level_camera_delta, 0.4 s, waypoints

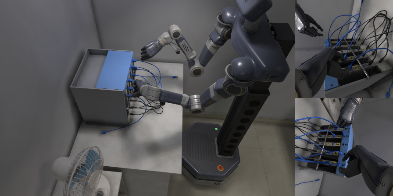R -35 894 1070, -60 72 34, -54 -5 -84, 11, tips 15 28 124, 15 65 125, 6 43 75, -10 41 66, -21 39 60. L -96 976 851, -69 71 14, -19 1 -98, 8, tips 19 -32 124, 20 -64 127, 6 -45 63, -10 -43 56, -22 -42 51. Base. Camera 1234, -1 77 64, 100 2 0

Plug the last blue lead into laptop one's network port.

R533505523497534496499t500500500i500500500m500500500l500500500 L506493492501501500501t497502500i496500498m500502510r500502506l501503505 B500500500
